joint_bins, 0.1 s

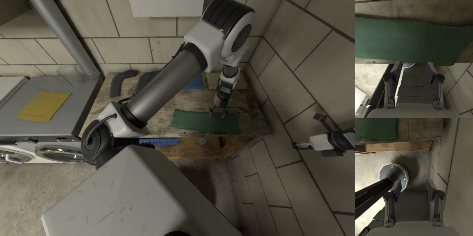R joints 131 -1 96 26 -38 -66, 584 -185 1040, 0 26 -97, 72 -67 -18, 60. L joints 121 -8 91 18 -41 32, 555 168 959, -18 -11 -98, 64 -77 -3, 60. Torso joints 751. Camera 107 49 1550, 39 38 -84, 70 -72 0

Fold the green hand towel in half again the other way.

128 128 128 128 128 128 160 123 119 111 119 121 142 159 128
